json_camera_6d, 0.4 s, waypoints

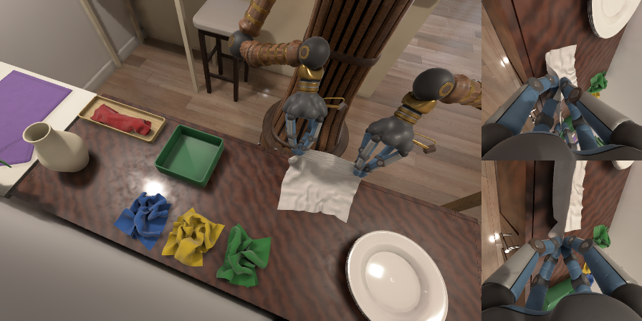R 188 -41 742, -5 91 41, -79 21 -57, 0, tips 0 -11 181, 13 3 182, 0 8 182, -10 -1 181. L 380 30 710, -39 79 47, 42 61 -68, 0, tips 0 7 182, 15 -4 182, 2 -11 184, -12 -1 183. Base. Camera 745, 2 -47 -88
{"right": {"position": [0.188, -0.041, 0.742], "rotation": [0.609, 0.357, -0.709, -0.791, 0.212, -0.573], "gripper": 0.000, "thumb": [0.000, -0.011, 0.181], "index": [0.013, 0.003, 0.182], "middle": [0.000, 0.008, 0.182], "ring": [-0.010, -0.001, 0.181]}, "left": {"position": [0.380, 0.030, 0.710], "rotation": [0.822, 0.068, 0.566, 0.416, 0.607, -0.677], "gripper": 0.000, "thumb": [0.000, 0.007, 0.182], "index": [0.015, -0.004, 0.182], "middle": [0.002, -0.011, 0.184], "ring": [-0.012, -0.001, 0.183]}, "base": [0.000, 0.000, 0.000]}

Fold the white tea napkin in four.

{"right": {"position": [0.196, -0.047, 0.771], "rotation": [0.582, 0.354, -0.732, -0.808, 0.153, -0.568], "gripper": 0.000, "thumb": [0.000, 0.002, 0.173], "index": [-0.007, 0.000, 0.171], "middle": [0.000, -0.009, 0.172], "ring": [0.007, 0.000, 0.171]}, "left": {"position": [0.384, 0.027, 0.737], "rotation": [0.822, 0.065, 0.565, 0.420, 0.602, -0.680], "gripper": 0.000, "thumb": [0.000, -0.008, 0.175], "index": [-0.004, 0.000, 0.171], "middle": [0.000, 0.011, 0.173], "ring": [0.008, 0.000, 0.171]}, "base": [0.000, 0.000, 0.000]}
